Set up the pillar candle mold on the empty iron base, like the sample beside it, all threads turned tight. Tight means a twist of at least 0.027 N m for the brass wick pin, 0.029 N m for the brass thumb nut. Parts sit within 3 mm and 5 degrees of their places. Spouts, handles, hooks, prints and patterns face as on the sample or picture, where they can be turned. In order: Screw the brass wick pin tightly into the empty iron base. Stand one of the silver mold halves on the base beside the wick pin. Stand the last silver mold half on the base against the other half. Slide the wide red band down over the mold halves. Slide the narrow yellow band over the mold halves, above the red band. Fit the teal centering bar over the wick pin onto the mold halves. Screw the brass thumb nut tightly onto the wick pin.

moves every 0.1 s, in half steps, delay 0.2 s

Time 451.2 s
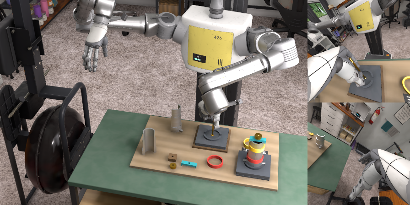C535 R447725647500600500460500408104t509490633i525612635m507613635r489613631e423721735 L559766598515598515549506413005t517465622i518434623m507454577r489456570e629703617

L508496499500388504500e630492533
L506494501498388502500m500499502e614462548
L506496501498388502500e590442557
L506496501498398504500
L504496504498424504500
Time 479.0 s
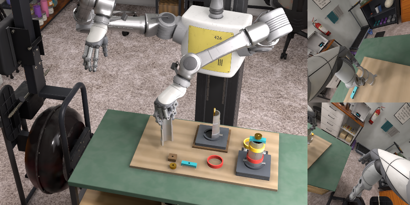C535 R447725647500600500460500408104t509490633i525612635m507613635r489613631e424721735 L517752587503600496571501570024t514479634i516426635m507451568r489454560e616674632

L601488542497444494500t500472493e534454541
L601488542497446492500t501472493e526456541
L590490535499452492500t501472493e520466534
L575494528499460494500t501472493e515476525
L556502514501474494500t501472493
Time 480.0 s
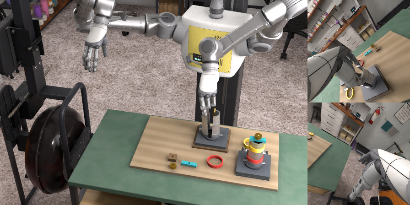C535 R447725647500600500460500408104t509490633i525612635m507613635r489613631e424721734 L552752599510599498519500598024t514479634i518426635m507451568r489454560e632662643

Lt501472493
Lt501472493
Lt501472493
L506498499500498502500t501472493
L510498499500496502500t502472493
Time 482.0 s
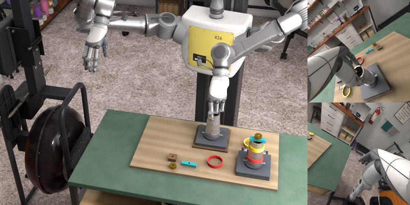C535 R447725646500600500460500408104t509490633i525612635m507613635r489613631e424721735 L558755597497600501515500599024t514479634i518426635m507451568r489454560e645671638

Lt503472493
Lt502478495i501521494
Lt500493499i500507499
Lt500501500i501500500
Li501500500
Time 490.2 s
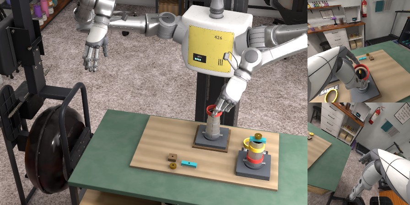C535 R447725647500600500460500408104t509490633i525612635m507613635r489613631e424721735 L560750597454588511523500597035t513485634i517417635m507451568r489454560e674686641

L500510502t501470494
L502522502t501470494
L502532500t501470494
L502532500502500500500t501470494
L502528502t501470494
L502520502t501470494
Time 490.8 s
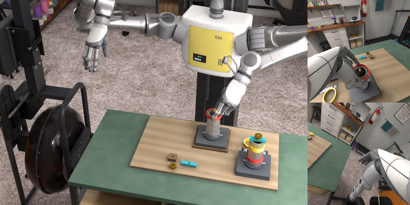C535 R447725646500600500460500408104t509490633i525612635m507613635r489613631e424721735 L560756597454588512523499597035t513485634i517417635m507451568r489454560e673689638

L500510502t501470494
Lt501470494
Lt501470494
L502498502t502470494
Lt502470494
L502500502t502470494
L500502502500500498500t502470494e490492499
L500504502t502470494
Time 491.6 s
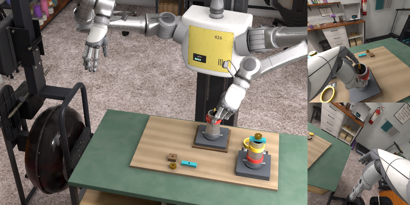C535 R447725647500600500460500408104t509490633i525612635m507613635r489613631e424721735 L560759597454588512523499597035t513485634i517417635m507451568r489454560e673691637

L500504502t502470494
L502504502t502470494
L502506502t502470494
L502508502t502470494
L502510502t502470494
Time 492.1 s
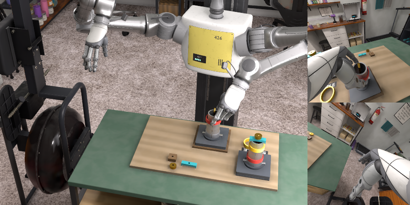C535 R447725647500600500460500408104t509490633i525612635m507613635r489613631e424721734 L559760597455589512523499597035t513485634i517417635m507451568r489454560e672691637

Lt502470494
Lt502470494
Lt503470494
Lt503470494
L502508502t503470494
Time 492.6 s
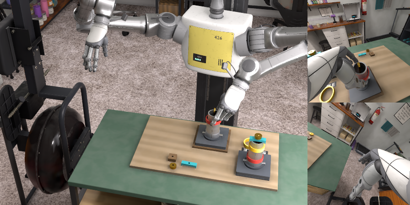C535 R447725647500600500460500408104t509490633i525612635m507613635r489613631e424721734 L559760597455588512523499597035t513485634i518417635m507451568r489454560e672691637

L504518500503500506500t503470494
L506530499505500514500t503470494
L508536499508500521500t503470494
L508538499506498523500t503470494
L506536499507498525500t503470494
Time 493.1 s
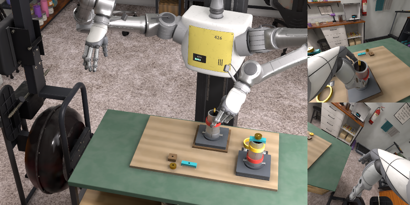C535 R447725647500600500460500408104t509490633i525612635m507613635r489613631e424721734 L560764597448584514524498597035t513485634i518417635m507451568r489454560e675697636

L506538499507500525500t503470494
L506540499506500519500t503470494
L506540501503500514500t503470494
L504530502t503470494
L502522502t503470494
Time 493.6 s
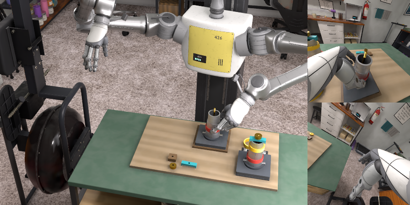C535 R447725647500600500460500408104t509490633i525612635m507613635r489613631e424721734 L560771597434573517523498597035t513485634i518417635m507451568r489454560e682710635

L502514502t503470494
Lt503470494
L502512500t503471494
Lt504471494
Lt503476496i501523495
L502506500t501491499i500509499
L502500500t500501500i500499500
L502498502
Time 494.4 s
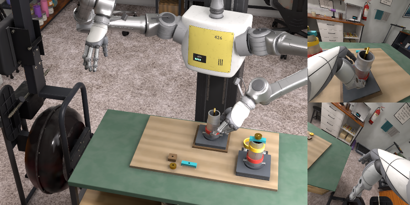C535 R447725647500600500460500408104t509490633i525612635m507613635r489613631e424721734 L560773597433572518523498597035t513485634i518416635m507451568r489454560e682712635

L502498502i500499500
Lt500499500
Lt500502500i500498500
Lt499505500i500493500m500501503r500501503
Lt499508500i499490500m500502507r500501506
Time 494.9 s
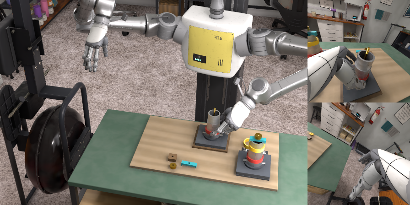C535 R447725646500600500460500408104t509490633i525612635m507613635r489613631e424721734 L560773597433572518523498597038t512487634i518414635m507451568r489454560e682712635

Lm500502508r500501506
Lt500503500i499496500m500500507r500501506
L508486499i499499500m500499505r500501505
L518470498m500499504r500501504e508472515
L537454492500500496500
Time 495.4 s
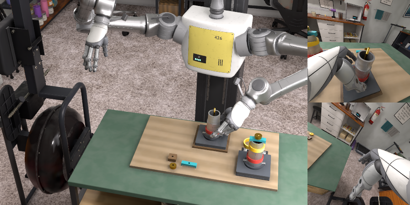C535 R447725646500600500460500408104t509490633i525612635m507613635r489613631e424721734 L560773597433572518523498597050t511495634i517404636m507453577r489456568e683711636

L561446486497500490500t500499500
L582472479494500479500t500497500i500502500
L590514478490500467500t500499500i500499500
L592544476488500461500i500501500
L594552474488500459500
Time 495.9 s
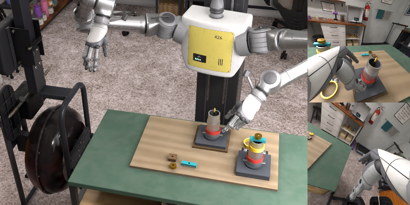C535 R447725647500600500460500408104t509490633i525612635m507613635r489613631e423721735 L575764593440579515523499597049t511493634i516404636m507453580r489456571e690701647

L580544477490500465500e515512510
L559532486491500473500e511516505
L534518494494500485500e504512500
L512506499e498504496
L502500500500500498500e495500494
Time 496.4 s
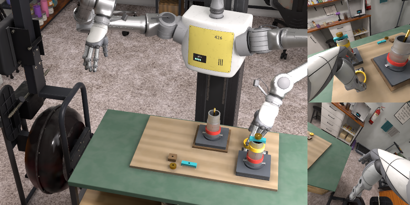C535 R447725646500600500460500408104t509490633i525612635m507613635r489613631e424721734 L595776588465593508523500597049t511494634i516405636m507453580r489456571e694703651

hold
hold
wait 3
L498500504
hold
hold
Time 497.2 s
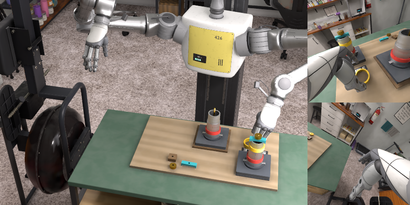C535 R447725646500600500460500408104t509490633i525612635m507613635r489613631e424721734 L596776587467594508523500597049t511494634i516405636m507453580r489456571e694703650

hold
L502506502
L502516502t500498500i500501500
L502522502t501495500i500504500
L502522502i500504500
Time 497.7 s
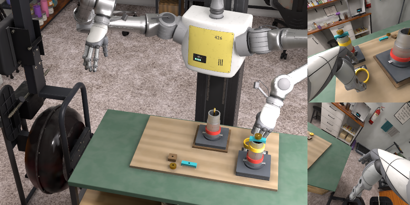C535 R447725647500600500460500408104t509490633i525612635m507613635r489613631e424721734 L596778588467594508523500597048t511493634i516405636m507453580r489456571e694704650

L502520502t501496500i500505500
L500518502t501496500i500505500
Lt501496500i500505500
Li500505500
L500498502i500505500
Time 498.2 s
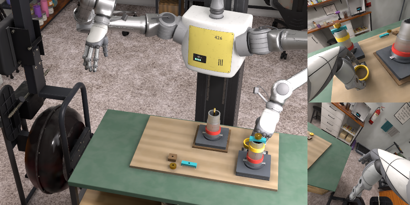C535 R447725646500600500460500408104t509490633i525612635m507613635r489613631e424721734 L596783587467594508523500597037t513486634i516413636m507453580r489456571e693706648

Lt500498500i500505500
Lt500503500i500501500
Lt500492500i501510499m500500499r500500499
Lt501480497i502520496m500500496r500500497
Lt502471495i503527493
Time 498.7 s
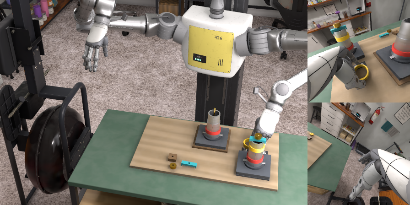C535 R447725646500600500460500408104t509490633i525612635m507613635r489613631e424721734 L596783587467594508523500597034t513486634i516418636m507453580r489456571e693706648

Lt502472495m500500497r500500497
Lt502470494i503529492m500500497r500500497
L500492502t502470494m500500497r500500497
L500484502t502470493m500500497r500500497
L500476502t502470493m500500497r500499497
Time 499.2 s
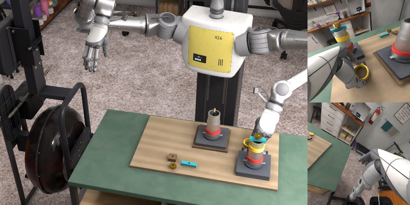C535 R447725646500600500460500408104t509490633i525612635m507613635r489613631e424721734 L596783587467594508523500597032t513484634i516420635m507452574r489456566e693706648

L500474502t502470493m500500497r500499497
L500476502t502470494m500500497
L502480502t502470494m500500497r500499498
Lt502470494m500499498
L500494502t502470493r500499499
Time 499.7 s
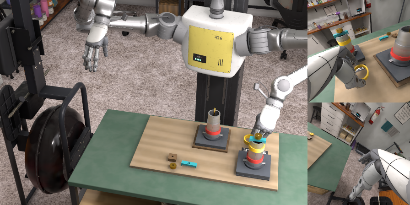C535 R447725646500600500460500408104t509490633i525612635m507613635r489613631e424721734 L596777587467594508523500597032t513484634i516420635m507452569r489455562e694704650

L500498502t502470493m500499499r500499499
Lt502470493
L502496502t502470494
L500480502t501470494
L500456502t501470494
L500422502t501470493
L496398502t501470493
